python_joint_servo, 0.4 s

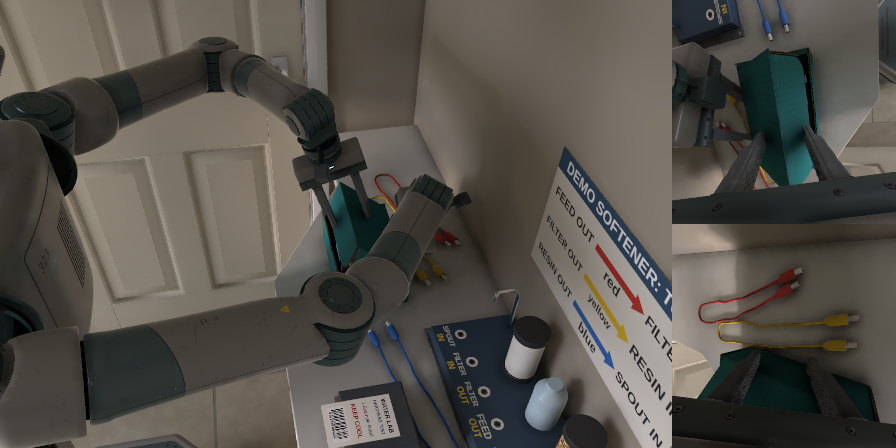R joints 77 -10 -87 45 -85 61 50, 695 249 54, 0 47 -88, 0 -88 -47, 72. L joints 73 51 -72 121 68 -92 -24, 585 262 142, 28 0 -96, -96 0 -28, 59. Torso joints 756. Base. Camera 396 -635 978, 13 72 -68, 98 -18 0
right.servo_j([1.338, -0.177, -1.527, 0.783, -1.482, 1.072, 0.866])
right.gripper.move(0.072)
left.servo_j([1.271, 0.899, -1.262, 2.119, 1.180, -1.614, -0.420])
left.gripper.move(0.059)
torso.move(0.756)
base.move(0.000, 0.000, 0.000)

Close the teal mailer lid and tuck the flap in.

left.servo_j([1.265, 0.895, -1.265, 2.105, 1.164, -1.602, -0.428])
left.gripper.move(0.058)
